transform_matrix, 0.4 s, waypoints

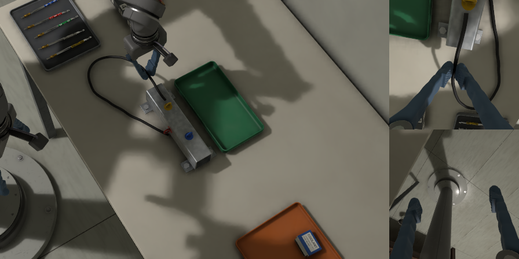R 400 -115 1089, 0 0 -100, 11 -99 0, 124. L 551 296 873, 3 -2 -100, -63 -77 0, 5. Camera 828 -495 2252, -7 43 -90, 96 29 6
right matrix: 0.993 0.114 -0.001 0.400 0.114 -0.993 0.001 -0.115 0.000 -0.001 -1.000 1.089; gripper: 0.124
left matrix: 0.773 -0.634 0.025 0.551 -0.634 -0.773 -0.020 0.296 0.033 0.000 -0.999 0.873; gripper: 0.005

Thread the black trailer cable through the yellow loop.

left matrix: 0.773 -0.634 0.026 0.566 -0.634 -0.773 -0.020 0.282 0.032 -0.001 -0.999 0.874; gripper: 0.000
